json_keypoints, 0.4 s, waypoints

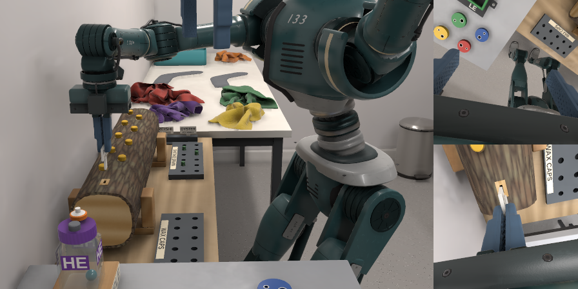R 533 43 230, 1 0 -100, -95 30 -1, 3. L 416 346 482, 0 0 -100, 6 -100 0, 110. Base. Camera 629 1012 571, -31 -89 -34, -94 33 0
{"right": {"points": [531.8, 42.3, 349.8, 543.7, 39.3, 229.9, 521.9, 46.2, 229.8]}, "left": {"points": [415.1, 346.0, 602.4, 419.7, 281.1, 482.5, 411.6, 410.9, 482.4]}, "base": [0.0, 0.0, 0.000]}

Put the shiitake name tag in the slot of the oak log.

{"right": {"points": [534.1, 39.1, 343.5, 544.6, 36.5, 223.5, 525.3, 42.6, 223.4]}, "left": {"points": [415.4, 346.9, 602.1, 420.0, 282.0, 482.1, 411.8, 411.7, 482.0]}}
